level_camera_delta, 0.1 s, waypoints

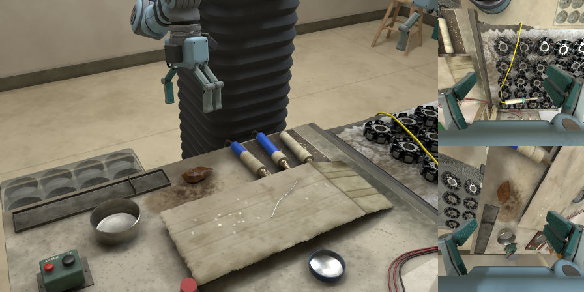R -62 442 791, 4 96 -28, 74 -22 -64, 120. L 482 366 956, 0 100 0, 89 0 45, 120. Camera 627, 0 57 82, 100 0 0

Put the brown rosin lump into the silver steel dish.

R500516492514500502461 L500500500
